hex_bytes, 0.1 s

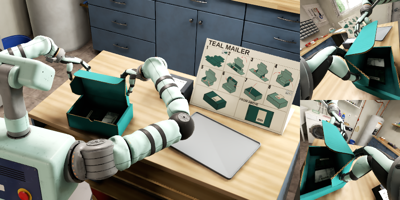R -123 1002 1356, -43 90 -7, -41 -12 90, 57, tips 11 4 104, 18 74 105, 3 73 105. L -310 1001 1426, 27 90 -34, -91 12 -40, 56, tips 11 -5 104, 18 -73 105, 3 -73 105. Base. Camera 1178, -1 62 79, 100 2 0

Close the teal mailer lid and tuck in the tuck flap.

85D7E885879C7D87B14CE80080080080080080080080080085B8158558567DE85F4F0800800800800800800800800800800800800
